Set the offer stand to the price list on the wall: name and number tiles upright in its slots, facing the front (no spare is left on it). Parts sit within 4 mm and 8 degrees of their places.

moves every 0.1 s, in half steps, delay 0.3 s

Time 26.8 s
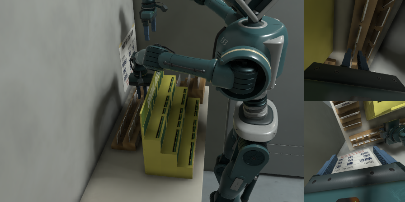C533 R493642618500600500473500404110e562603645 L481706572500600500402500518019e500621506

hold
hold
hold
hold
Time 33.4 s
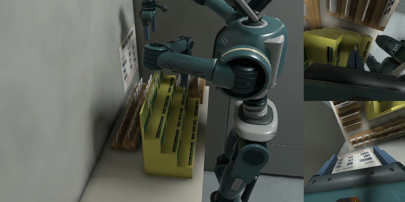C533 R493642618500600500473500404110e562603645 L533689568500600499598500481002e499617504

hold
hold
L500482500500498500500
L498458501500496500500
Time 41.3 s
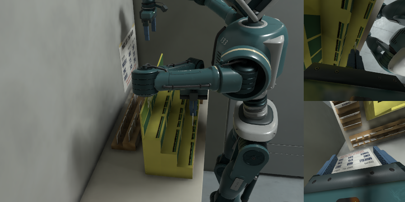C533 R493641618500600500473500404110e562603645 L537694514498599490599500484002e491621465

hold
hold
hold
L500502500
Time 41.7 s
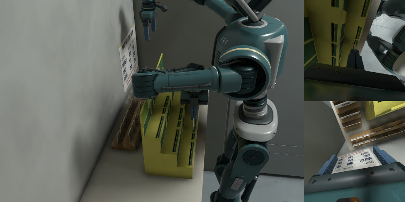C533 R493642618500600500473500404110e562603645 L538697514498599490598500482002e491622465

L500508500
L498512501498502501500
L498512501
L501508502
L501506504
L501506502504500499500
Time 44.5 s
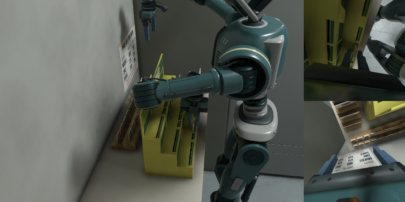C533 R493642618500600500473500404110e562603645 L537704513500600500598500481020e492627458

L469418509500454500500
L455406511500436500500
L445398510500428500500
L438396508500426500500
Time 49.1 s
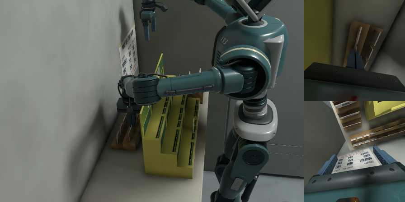C533 R493642618500600500473500404110e562603645 L471705521499600501402499519002e492620454

L503408503498566501500
L504400505498570501500
L506396507500570500500
L513394509499570498500e510454499
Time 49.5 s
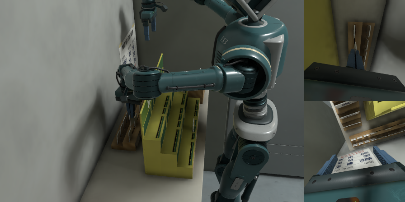C533 R493642618500600500473500404110e562603645 L471689522499600501413499549002e493611452

L520394511498570499500e510452505
L525394514498572501500e510458505
L527398513500572500500e510462505
L532404510499570498500e510466507
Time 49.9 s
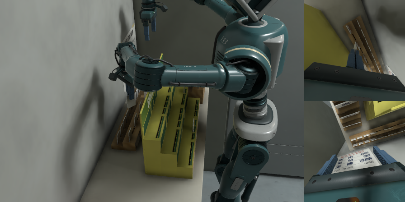C533 R493642618500600500473500404110e562603645 L473666523500600501451499587002e496602451

L538410508499570498500e510468507
L548424507500572500500e510472505
L560440506500572500500e507478504
L574464504498570499500e505486503
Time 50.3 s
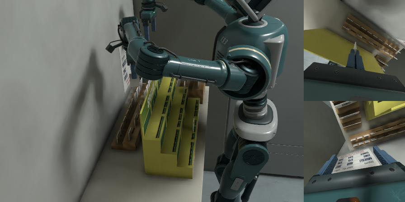C533 R493642618500600500473500404110e562603645 L480643525500600500503500600002e498594452

L582488501496570499500e501496504
L584516501496570499500e498504507
L584544503495570497500e491516511
L576578505493568498500e483532520
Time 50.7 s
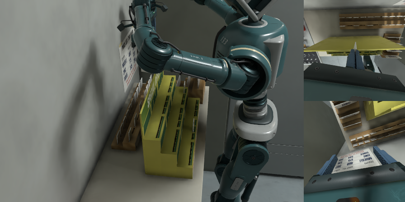C533 R493642618500600500473500404110e562603645 L495632526500600499555501583002e499590453

L566604506493566498500e477546529
L556616507494566495500e476554534
L550620506494564495500e478558540
L543616506494560495500e481564543
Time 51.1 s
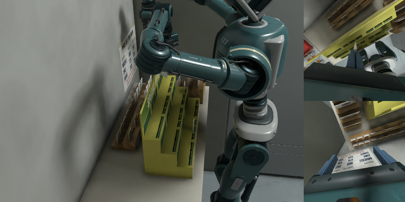C533 R493642618500600500473500404110e562603645 L512645527498600494590504543002e496597457

L535608506495554497500e486558539
L521584502497538497500
L511556501498522499500
L504530501
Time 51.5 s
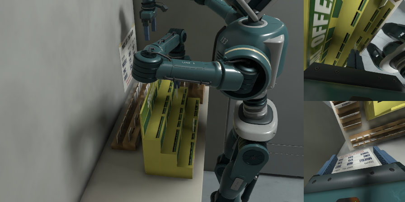C533 R493642618500600500473500404110e562604645 L523671528499600490600501497002e492610467

L500514500500502500500
hold
hold
L500500500
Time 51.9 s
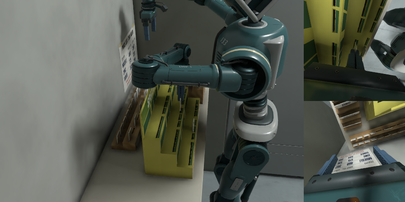C533 R493642618500600500473500404110e562604645 L525682528498599489598500482002e491615469

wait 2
L500502500
L502506501500502500500
L502510501
L501510502498502501500
L501508504
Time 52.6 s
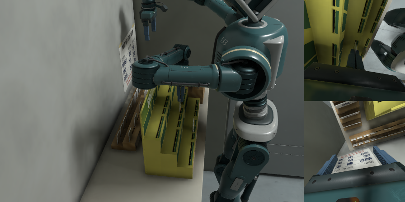C533 R493642618500600500473500404110e562604645 L525683529498599489598500482002e491615469

L501506502502500499500
L500506500506500498500
L499508496508500498500
L498508494510500497500
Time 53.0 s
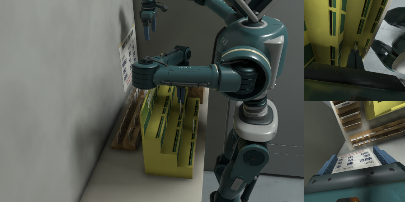C533 R493642618500600500473500404110e562604645 L525685529498599489598500480002e491616470

L498508494512500499500
L501508496510500499500
L501510498506500498500
L499510498
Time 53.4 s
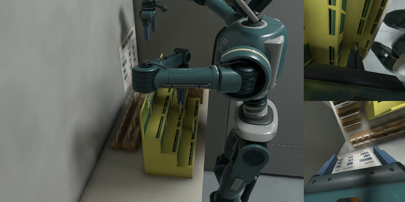C533 R493642618500600500473500404110e562604645 L525686528499600495598500480002e491618464

L499512498
hold
L500500500
hold
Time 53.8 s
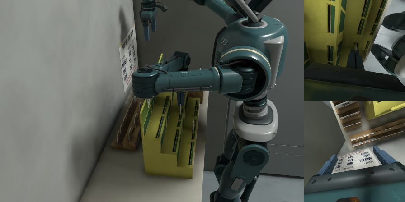C533 R493642618500600500473500404110e562604645 L525688528500600500598500480002e491620462

hold
hold
hold
hold
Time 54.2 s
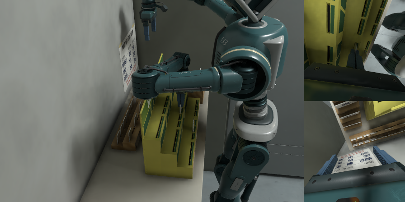C533 R493642618500600500473500404110e562604645 L525688528500600499598500480002e491620462

L500500500500500500518
hold
hold
hold
hold
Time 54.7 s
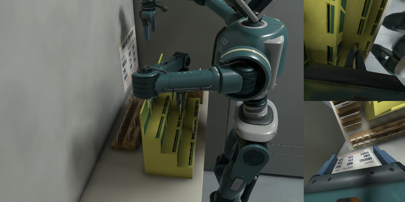C533 R493642618500600500473500404110e562604645 L525688528500600499598500480017e491620462

L500482500500498500500
L498458501500496500500
L492438500500476500500
L484428503500452500500
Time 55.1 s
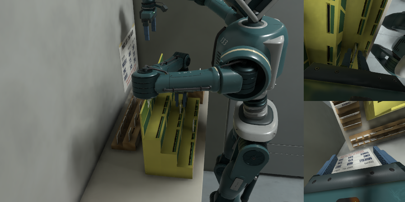C533 R493642618500600500473500404110e562604645 L525687528500600499598500481020e491619462

L476420503500436500500
L470416504500428500500e510448485
L466416504500428500500e512448484
L462418505500428500500e513452486
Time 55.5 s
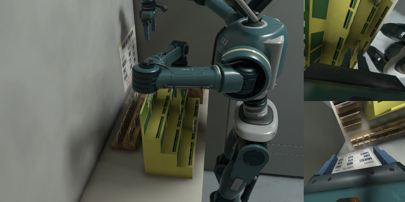C533 R493642618500600500473500404110e562604645 L522672528500600500599500513020e492611459

L456424505500428500500e514456490
L448430507500428500500e512462492
L434442509500428500500e510472497
L420458511500428500500e507478504
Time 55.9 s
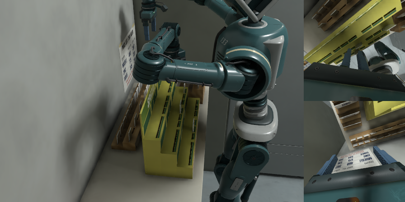C533 R493642618500600500473500404110e562604645 L513653529500600500577500563020e495600456

L412488513500428500500e503490510
L408516514500428500500e496504516
L416548512499428502500e490518517
L431574507499428502500e487530514
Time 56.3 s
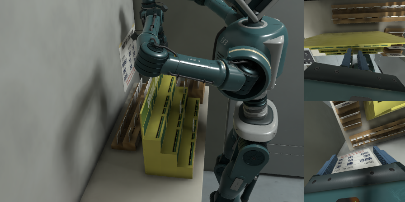C533 R493642618500600500473500404110e562604645 L496644532501600500532500595020e497595457

L445592505501428502500e487536512
L454602505501428502500e487540514
L464606504501428502500e488542516
L473604501501428502500e489544513
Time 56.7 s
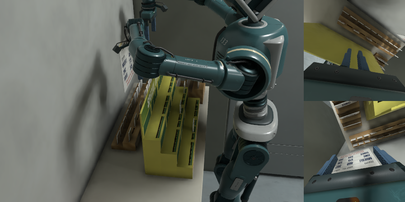C533 R493642618500600500473500404110e562604645 L481659534501600500477500597020e494601460

L485596500501428502500e492542509
L493590498500428500500e493538512
L496582499500430500500
L498578499501432502500
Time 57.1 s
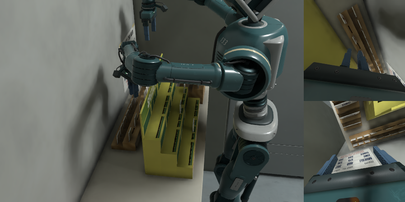C533 R493642618500600500473500404110e562604645 L474681535500600500428500570020e492611463

L501566498501446502500
L502550499501466502500
L500530500500482500500
L500514500500492500500
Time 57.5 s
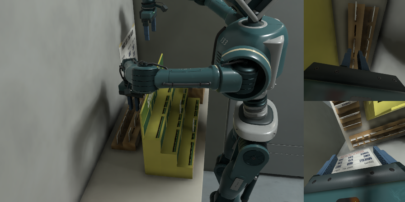C533 R493642618500600500473500404110e562604645 L474698534500600500404500528020e491618465

L500506500500496500500
hold
hold
L500510500
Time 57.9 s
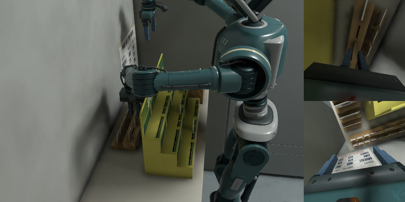C533 R493642618500600500473500404110e562604645 L474702534500600500402500519020e491621466

L500522500502500499500e500508500
L500524500e499504502
L500516500e501502502
L500510500e500504500
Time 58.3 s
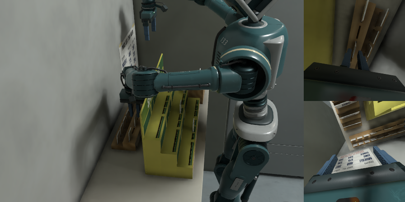C533 R493642618500600500473500404110e562604645 L474705534500600500402500518020e491622466

L500506500500500500480e501502502
Le500502500
hold
hold
